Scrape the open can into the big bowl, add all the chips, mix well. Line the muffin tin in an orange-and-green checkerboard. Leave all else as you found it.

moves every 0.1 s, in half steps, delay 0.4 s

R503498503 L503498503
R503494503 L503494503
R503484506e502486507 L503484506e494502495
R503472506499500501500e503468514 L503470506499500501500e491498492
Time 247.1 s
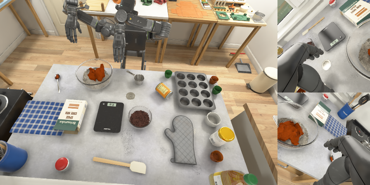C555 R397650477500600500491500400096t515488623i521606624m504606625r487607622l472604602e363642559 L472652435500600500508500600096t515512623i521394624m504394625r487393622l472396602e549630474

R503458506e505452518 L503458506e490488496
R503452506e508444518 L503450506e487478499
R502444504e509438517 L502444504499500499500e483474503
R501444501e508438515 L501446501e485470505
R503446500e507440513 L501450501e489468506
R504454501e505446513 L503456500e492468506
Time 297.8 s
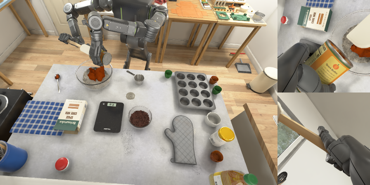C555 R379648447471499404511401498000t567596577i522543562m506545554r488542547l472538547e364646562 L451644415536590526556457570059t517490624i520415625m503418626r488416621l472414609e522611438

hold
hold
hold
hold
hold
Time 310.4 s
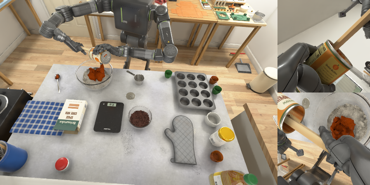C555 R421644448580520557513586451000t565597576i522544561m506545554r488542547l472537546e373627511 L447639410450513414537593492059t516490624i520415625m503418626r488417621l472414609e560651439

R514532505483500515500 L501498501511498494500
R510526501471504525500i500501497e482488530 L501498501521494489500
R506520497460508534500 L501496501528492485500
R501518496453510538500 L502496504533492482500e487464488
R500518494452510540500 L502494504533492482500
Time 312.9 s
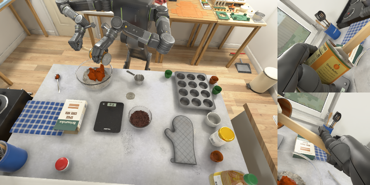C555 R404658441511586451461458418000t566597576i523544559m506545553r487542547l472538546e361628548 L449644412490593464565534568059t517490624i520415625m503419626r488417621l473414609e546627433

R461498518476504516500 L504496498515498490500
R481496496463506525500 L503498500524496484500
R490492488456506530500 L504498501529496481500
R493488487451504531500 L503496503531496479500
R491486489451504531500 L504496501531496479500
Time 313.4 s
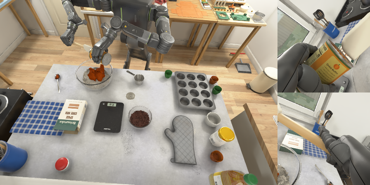C555 R388659452505583444463450422000t566597576i523544559m506545553r487542547l472538546e362626569 L449645413493595468566528570059t517490624i520415625m503419626r488417621l473414609e545626433

R491484492451504531500 L503496503531498479500e461472504
R493482493454504531500 L503496503531498479500
R494480495454506531500 L503496503531496479500
R494480495453506533500 L504496501531496479500
R496478496451504531500e500528459 L504498501531496479500
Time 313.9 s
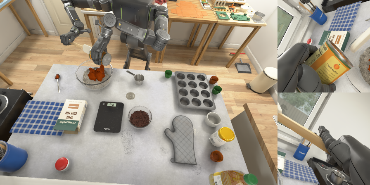C555 R384656448484554418478417449000t566597576i523544559m506545553r487542547l472538546e362631567 L450645413511599494566497575059t517490624i520415625m503419626r488417621l473414609e536621434

R496478499454504531500 L503496503531496479500e448470514
R500478500457504528500 L503496503529496481500e457464517
R501488501472504518500 L503496503518498487500
hold
L504496501
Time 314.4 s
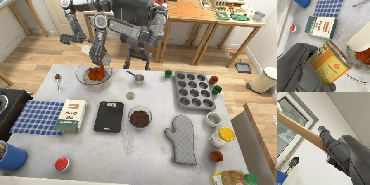C555 R381650446471513405502401486000t566597576i523544558m506545553r487542547l472538546e362638559 L451645415529594520561466572059t517490624i520415625m503419626r488417621l473414609e525616437

R503494503 L504496501499500501500
L504496501
hold
R504498498
R524494487497504497500 L501498501501500501500
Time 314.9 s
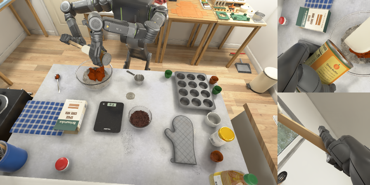C555 R381648446469499405509400498000t566597576i523544558m506545553r487542547l472538546e362641556 L451644415534590528558457569059t517490624i520415625m503419626r488417621l473414609e522612438

R549490472496506493500 L503500503503500506500
R561486461496506493500 L504500501
R558484462
R553482462 L504496501500500500500
R550482465499500499500 L503496503
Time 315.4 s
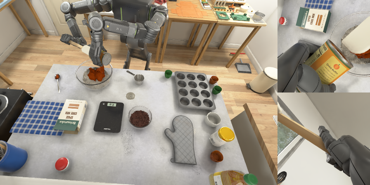C555 R384648443467498406508400499000t566597576i523544558m506545553r487542547l472538546e363643552 L451644415533590529558457569059t517490624i520415625m503419626r488417621l473414609e522613438

R558478456497500497500
R566476447498502496500e526520420
R557482454
R536490471500504500500m500502499
R514506488506502500500 L503496503494502497500
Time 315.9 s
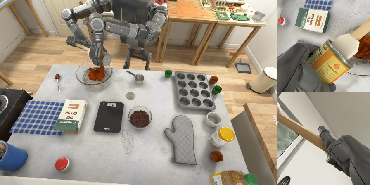C555 R397644433465498406505400501000t566597576i523544559m506545553r487542547l472538546e366650538 L451644415532590529559457569059t517490624i520415625m503419626r488417621l473414609e523613438

R504516496511498497500 L499492504489504495500
R501522499514496497500 L499490504484504493500
R504524496517494497500 L500490503483504495500t503460491i500524497m501512497r500505500l499502501
R505522494528492488500 L501492501477506503500
R507520493540490478500 L501492499471510511500
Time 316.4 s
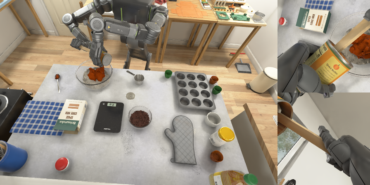C555 R405644426466501406505400497000t566597576i523544558m505545553r487542547l472538546e369651529 L451644415534590526559458569059t516490624i520415625m503418626r488417621l473414609e522613438

R508516494547488473500e484464517 L501492499465514517500t502459491l501501500
R508518497547486473500e482460519 L500492500464514518500
R510518498547484473500e484458517 L500492500467514521500
R510522498549484472500l500501499e485454513 L497494500468516519500
R511522497549482472500 L499494499468516522500
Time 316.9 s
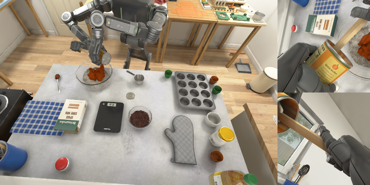C555 R405650424476529407490404473000t565598575i523544559m505545553r487542547l472538546e367648533 L450643413531595504565476572059t517490624i520415625m504418626r488417622l472414610e527612437

R513524498549480472500 L499494499468516522500
R517524500550478470500 L499494499470516524500e547516494
R519524504549476469500 L497494500471516525500
R513526512549478472500 L499496501474514528500
R505524521549478475500 L499498501475514529500
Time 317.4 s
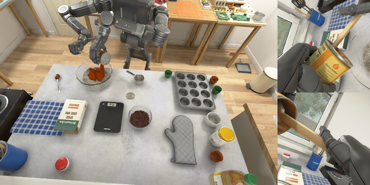C555 R408657424501565424472427437000t564599575i523544559m505545553r487542547l472538545e364638536 L449643412512596475574507566059t517491624i520415625m504419626r487417622l473414610e539616434

R499522527549480475500 L501500499477510530500
R498522531546480475500 L503500497477508530500
R498520534546480475500e500450500 L503500497480506530500e524530504
R498516534545482476500 L504500496480506530500e533546506
R500514535546482475500 L504500496477504530500
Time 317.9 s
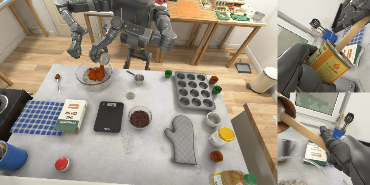C555 R410664428533584457469467411000t564599575i523544559m505545553r487542547l472538545e362626538 L448643411487588455576538553058t518491624i520415625m504419626r487418622l473414610e550623433

R501514540546480472500 L506502497475502532500
R497514541546480472500 L506502497475498532500
R491510544544480470500 L506500500475496529500
R490510546544480470500 L507498501472494526500
R487510548543480469500 L507498501471494525500e502554516
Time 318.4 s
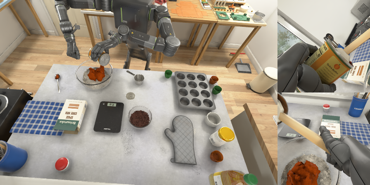C555 R410668437557582495478510403000t565598575i523544558m505545553r487542547l472538545e362619538 L447643410464572441565565540058t517490624i521416625m504419626r487418622l473414609e558636435

R489506547540482469500 L506498500472494523500
R490504548540484469500 L506498500471494522500
R493500543537486475500 L503498500474496516500
R491498536532492481500 L503498500476498511500
R494494527526494486500 L504496498482498508500
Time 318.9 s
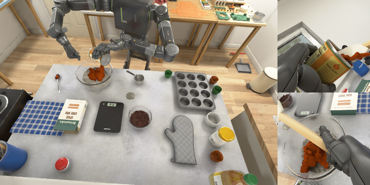C555 R407670450576558531499548412000t565598575i523544558m505545553r487542547l472538545e363623534 L447642410452547426547585524058t517490624i521416625m504419626r487418622l473413609e560650438

R495494523522496491500 L504496498483500506500e499510504
R495492520520496491500 L503496500485500505500
R491492521517496488500e503500491 L503494500485500505500
R482482525518496492500e501492493 L501494501486502503500
R474464525523496502500 L501496501487502502500e501502501
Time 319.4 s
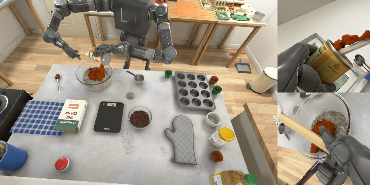C555 R405669458581534548514569429000t565598575i523544558m505545553r487542547l472538545e364626530 L447641410450527418537592508058t517490624i520416625m504419626r487418622l473414609e560657441

R468452522526496511500 L503498503490502502500
R469444518523496513500 L504492504490502502500
R475466509503500523500 L504500501504498496500
R486482500475506532500 L504498498522494488500
R493496496454510540500 L503496503533494482500
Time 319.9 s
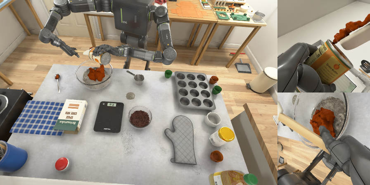C555 R399663464581522555517580443000t565598575i523544558m505545553r487542547l472538545e364622529 L447639410448516416535594496058t517490624i520416625m504419626r487418622l473414609e560658442

R496500496448514544500 L503498506538494478500e491456480
R494500495448514544500 L504500504538494478500
R496500493446514543500 L504500501538494478500
R494500492447514541500 L503502500538494478500
R494500492447514541500 L503500500538494478500e478446482
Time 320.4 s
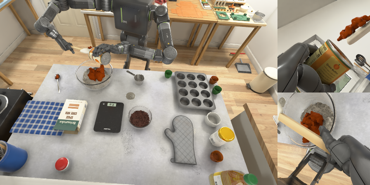C555 R395661464574552543492570429000t565598575i523544558m505545553r487542547l472538545e362617539 L447641410454535419544589513058t517490624i520416625m504419626r487418622l473414609e559654440

R493500490445514541500 L503498503539494476500
R493502490446514540500 L504498504537494475500
R493500490445514538500 L504496504536494476500
R491500489446512540500 L506498503536492476500
R493496487449510537500 L503498503535492478500
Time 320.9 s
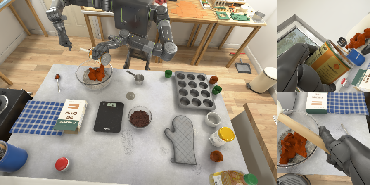C555 R391663460550587503464524410000t565598576i523544558m505545553r487542547l472538545e361619558 L448643410468567433559569542058t517490624i520416625m504419626r487418622l473414609e555641435

R493496487451510534500 L503498503532494478500
R494494489456510530500 L503498503528494482500e476468496
R497494492465508522500 L504498501521496487500
R501494493476504516500 L504498501514496491500
R503496494486502509500
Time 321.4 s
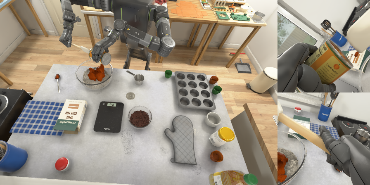C555 R388663455519590460456472415000t565598576i523544558m505545553r487542547l472538545e362623569 L449644412487589456567541562058t517490624i520416625m504419626r487418622l473414609e547632434

R503496497 L503496503
L503496503500500500500
R501496501500502500500
hold
hold
